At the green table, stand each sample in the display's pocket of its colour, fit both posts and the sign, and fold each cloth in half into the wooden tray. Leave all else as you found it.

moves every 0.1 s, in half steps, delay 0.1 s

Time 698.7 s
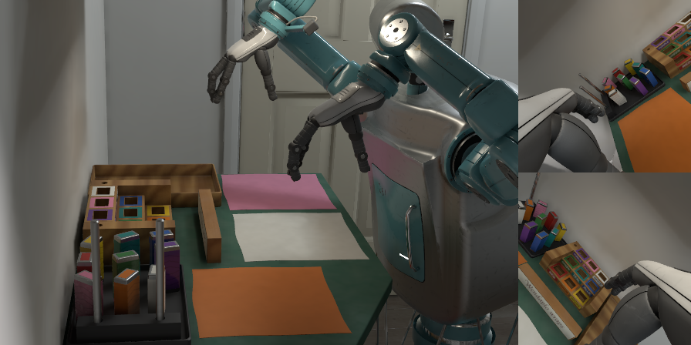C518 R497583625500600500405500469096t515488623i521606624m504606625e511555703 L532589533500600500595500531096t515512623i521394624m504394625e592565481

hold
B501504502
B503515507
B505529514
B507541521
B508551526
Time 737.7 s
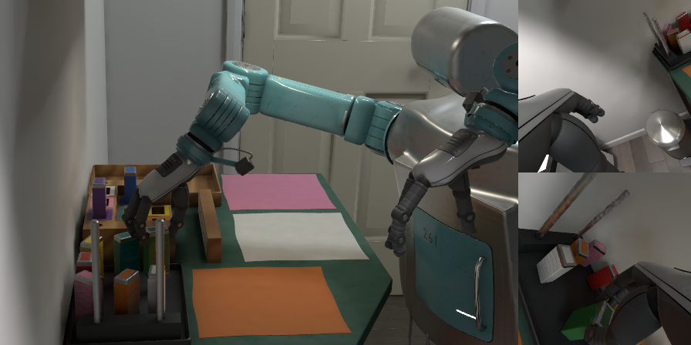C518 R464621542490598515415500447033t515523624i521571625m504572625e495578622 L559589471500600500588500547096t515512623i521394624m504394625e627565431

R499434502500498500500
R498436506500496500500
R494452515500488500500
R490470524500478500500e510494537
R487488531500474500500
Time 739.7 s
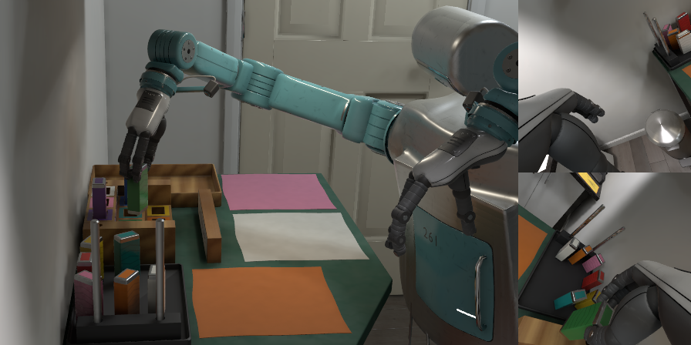C518 R453604568484599503475499403033t515523624i521571625m504572625e503582644 L559589471500600500588500547096t515512623i521394624m504394625e627565431

R489500530500474500500
R487500529500474500500
R487500529502474501500e499498497
R487506529502474501500e501496498
R487514529500476500500
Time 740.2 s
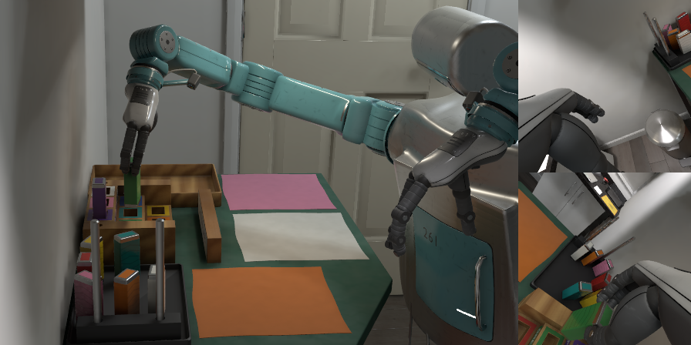C518 R450604576483599499499499400033t515523624i521571625m504572625e503583645 L559589471500600500588500547096t515512623i521394624m504394625e627565431

R488526528500478500500
R492538518502486501500
R497542507500494500500
R499534502500498500500
R499522502
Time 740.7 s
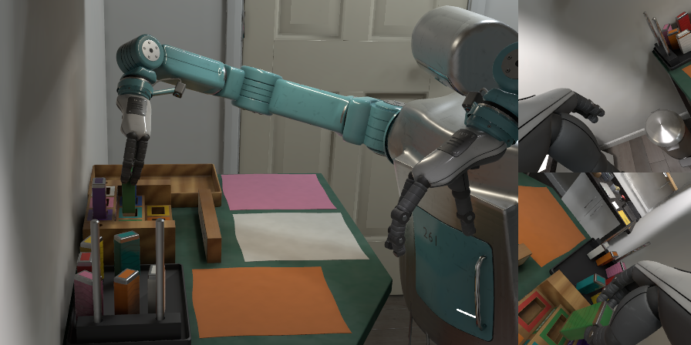C518 R447612581483599496515499401033t515523624i521571625m504572625e503586645 L559589471500600500588500547096t515512623i521394624m504394625e627565431

R500512500t500513498m500495499
R500504500
hold
hold
hold
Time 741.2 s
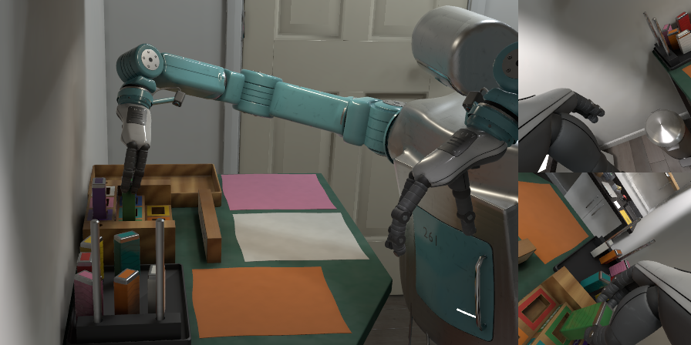C518 R447615581483599496516499401033t515523625i521571625m504572625e503587646 L559589471500600500588500547096t515512623i521394624m504394625e627565431

R502502501502506501500
R502504501503510499500
R502506501503508499500
R500508500
R500510500
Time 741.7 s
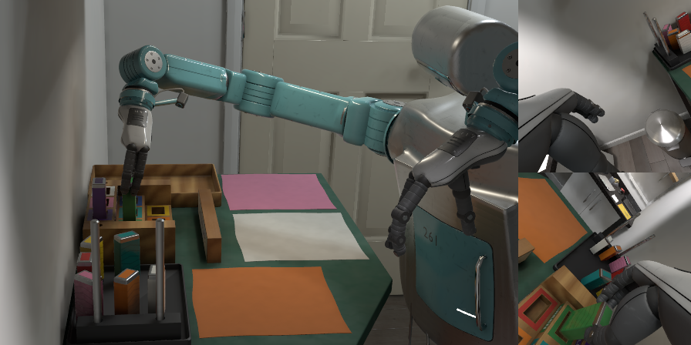C518 R447616582483599499510501401033t515523625i521571625m504572625e504587647 L559589471500600500588500547096t515512623i521394624m504394625e627565431

R500510500
R500512500
R500512500
R502510501
R502510501
